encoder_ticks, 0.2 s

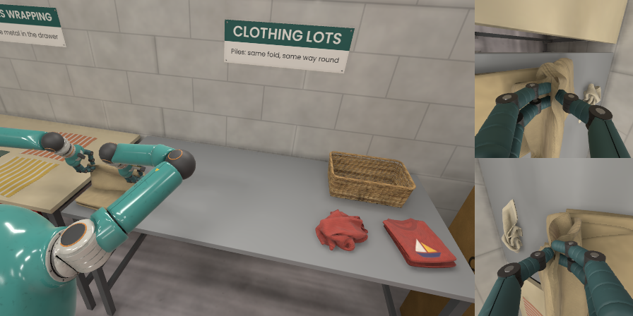R joints 131 62 -88 119 -112 80 92, 565 -96 133, 60 -2 -80, -80 2 -60, 0, tips 0 -8 144, 12 5 145, -12 9 146. L joints 123 71 -80 121 -113 78 80, 574 142 135, 59 -2 -80, 80 -3 60, 1, tips 0 10 144, 12 -10 144, -12 -7 146. Torso joints 357. Base. Camera -297 -685 828, 84 16 -52, 22 -98 4
3540,2751,1047,3401,779,2953,3091,0,0,-8,144,12,5,145,-12,9,146,3448,2854,1135,3424,767,2930,2964,1,0,10,144,12,-10,144,-12,-7,146,357,0,0,2048

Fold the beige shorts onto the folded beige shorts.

3529,2751,1039,3453,748,2963,3145,0,0,15,130,12,-13,136,-12,-10,136,3442,2867,1116,3480,732,2928,3015,0,0,-12,131,12,4,138,-12,10,136,357,0,0,2048
